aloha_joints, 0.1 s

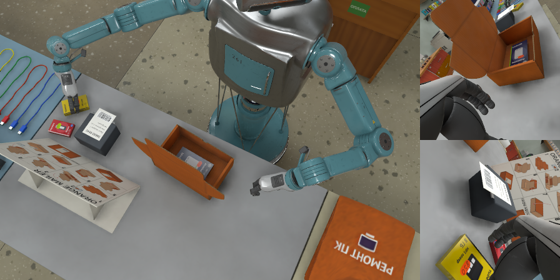R joints 44 54 -10 57 81 -75 -78, 543 -541 891, 19 -15 -97, 63 78 0, 88, tips 15 -5 124, 22 98 125, 4 98 125. L joints 42 58 -22 113 81 -79 -15, 469 279 978, -1 0 -100, -64 77 1, 54, tips 15 -12 125, 21 -81 126, 4 -81 125. Torso joints 293. Base. Camera 835 305 2170, -32 -22 -92, -54 84 -1
[0.741, 1.016, -0.386, 1.970, 1.409, -1.377, -0.257, 0.56, 0.015, -0.012, 0.125, 0.021, -0.081, 0.126, 0.004, -0.081, 0.125, 0.777, 0.948, -0.181, 0.998, 1.416, -1.309, -1.369, 0.91, 0.015, -0.005, 0.124, 0.022, 0.098, 0.125, 0.004, 0.098, 0.125, 0.293, 0.000, 0.000, 0.000]

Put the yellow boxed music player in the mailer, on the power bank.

[0.741, 1.015, -0.386, 1.970, 1.408, -1.377, -0.257, 0.56, 0.015, -0.012, 0.125, 0.021, -0.082, 0.125, 0.004, -0.082, 0.125, 0.757, 0.919, -0.180, 0.947, 1.413, -1.270, -1.423, 0.92, 0.015, -0.005, 0.124, 0.022, 0.098, 0.125, 0.004, 0.099, 0.125, 0.293, 0.000, 0.000, 0.000]
